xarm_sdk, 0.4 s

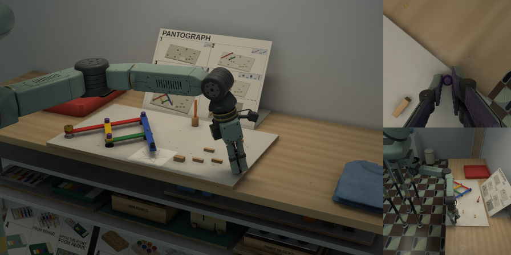R 609 -550 38, 15 -21 -97, -82 -57 0, 14. Base. Camera -768 -976 753, 85 35 -39, 38 -92 0
arm.set_servo_cartesian([608.9, -550.1, 37.6, 180.0, -14.9, -55.2])
arm.set_gripper_position(98)
base.move(0.0, 0.0, 0.0)

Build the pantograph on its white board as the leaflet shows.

arm.set_servo_cartesian([609.1, -549.7, 48.6, 180.0, -15.0, -55.2])
arm.set_gripper_position(49)
